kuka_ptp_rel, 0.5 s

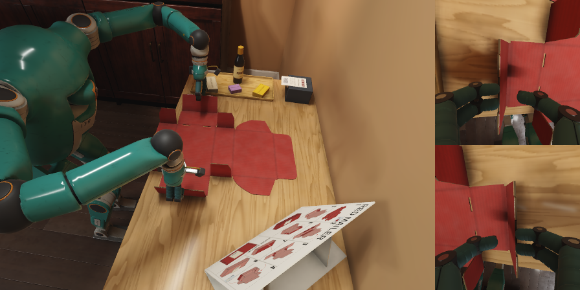R joints 92 78 -63 99 -80 81 -47, 526 -262 853, 0 19 -98, -1 -98 -19, 23, tips 0 -22 130, 12 18 128, -12 18 128. L joints 97 69 -65 100 -84 81 -38, 530 187 852, 1 -19 -98, -1 -98 19, 23, tips 0 22 130, 12 -18 128, -12 -18 128. Torso joints 385. Base. Camera 660 -677 1499, -4 68 -73, 100 8 3

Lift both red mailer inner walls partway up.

R: PTP_REL {A1 -0.68, A2 -2.97, A3 0.66, A4 1.05, A5 2.52, A6 -5.20, A7 2.34}
R: GRIP(23.8)
R: SET_index({index_x 0.0, index_y 3.7, index_z 2.7})
R: SET_middle({middle_x 0.0, middle_y 2.7, middle_z 2.6})
L: PTP_REL {A1 -1.81, A2 -3.53, A3 2.01, A4 0.20, A5 1.16, A6 -4.94, A7 2.14}
L: SET_index({index_x 0.0, index_y -3.7, index_z 3.5})
L: SET_middle({middle_x 0.0, middle_y -2.4, middle_z 2.1})
